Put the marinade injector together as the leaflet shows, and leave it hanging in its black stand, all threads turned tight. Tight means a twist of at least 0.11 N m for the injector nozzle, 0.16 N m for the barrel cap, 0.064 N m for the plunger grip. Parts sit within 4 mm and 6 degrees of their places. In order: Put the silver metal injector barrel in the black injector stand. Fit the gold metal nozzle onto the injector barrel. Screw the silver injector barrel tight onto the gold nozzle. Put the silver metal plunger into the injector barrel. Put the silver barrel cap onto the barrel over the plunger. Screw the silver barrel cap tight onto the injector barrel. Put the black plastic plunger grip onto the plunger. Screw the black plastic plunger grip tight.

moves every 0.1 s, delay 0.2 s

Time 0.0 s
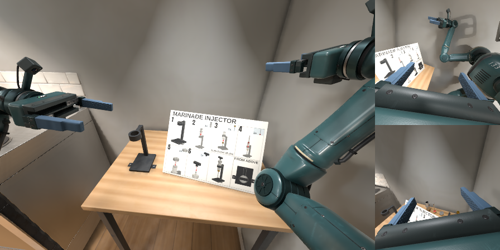C530 R569512355470514594594485532110e553572299 L451535322598517501502491400110e387582273 E506531

hold
R500497500 L500497500
R500490500e500490500 L500490500e500491500
R500482500e500482500 L500482500e500482500
R500477499e500477500 L500477500e500477500
R500477500e500477500 L500477500e500477501
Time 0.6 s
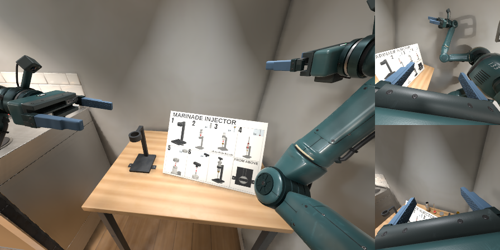C530 R569511355470514594594485532110e554573300 L451534322599517501502491400110e387583273 E506531

R500479500e500479500 L500479500e500478500
R500485500e499485499 L500485500e500484498
hold
hold
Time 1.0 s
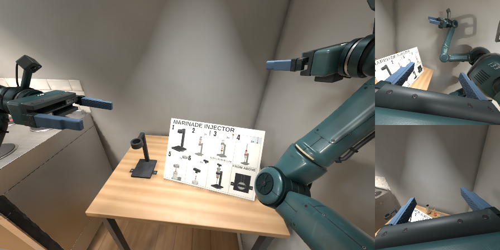C530 R569511355470514594594485532110e553572300 L451535322598517501502491400110e387582273 E506531

hold
hold
hold
B500500501
B502501506
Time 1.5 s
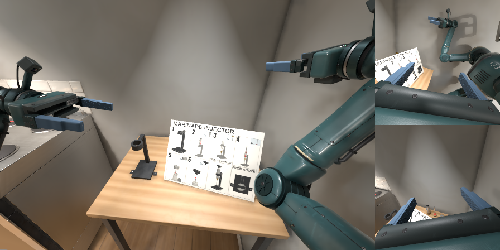C530 R569512355470514594594485532110e553572300 L451535322598517501502491400110e387582273 E506531

B504502516
B507504528
B510505539
B513506548
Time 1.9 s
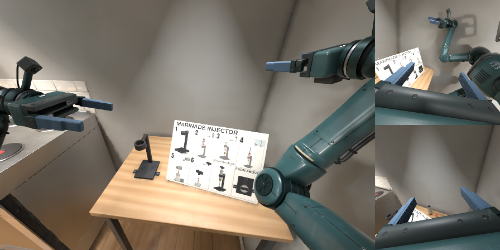C530 R569512355470514594594485532110e553572300 L450535322598517501502491400110e387582273 E506531

B515508556
B516509563
L499500500 B517510570
B519511575
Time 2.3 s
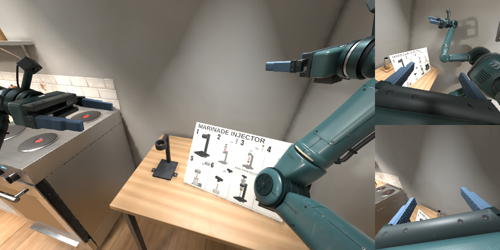C530 R569512355470514594594485532110e555572297 L450535322598517501502491400110e388582274 E506531

B520511578
B520511579
B520512579
B520512578
